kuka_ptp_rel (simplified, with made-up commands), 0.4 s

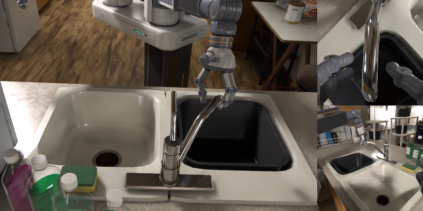R joints 2 96 126 86 -100 4, 564 49 499, -12 99 -8, 99 12 1, 126, tips 0 -75 146, 12 74 147, -12 74 147. L joints 58 101 205 7 -82 32, 442 742 360, 27 21 -94, 3 -98 -21, 44, tips 0 31 145, 12 -30 146, -12 -30 147. Torso joints 702. Camera 1065 1119 837, -60 -56 -58, -71 71 4

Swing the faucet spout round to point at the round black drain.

L: PTP_REL {A1 0.01, A2 -1.18, A3 1.7, A4 0.03, A5 1.17, A6 -0.16}
L: GRIP(29.9)
L: SET_thumb({thumb_x 0.0, thumb_y -5.5, thumb_z 0.0})
L: SET_index({index_x 0.0, index_y 3.6, index_z 0.0})
L: SET_middle({middle_x 0.0, middle_y 5.5, middle_z -0.1})
